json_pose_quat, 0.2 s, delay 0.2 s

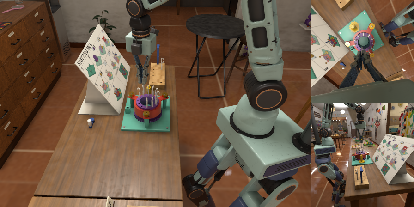R 341 -299 1064, 0 0 -100, -78 63 0, 2. Base. Camera 532 463 1573, -24 -74 -63, -95 30 0
{"arm": {"position": [0.341, -0.299, 1.064], "rotation": [0.002, 0.433, -0.901, 0.000], "gripper": 0.002}, "base": [0.000, 0.000, 0.000]}

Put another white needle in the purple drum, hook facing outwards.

{"arm": {"position": [0.359, -0.271, 1.027], "rotation": [0.000, 0.344, -0.939, -0.003], "gripper": 0.000}}
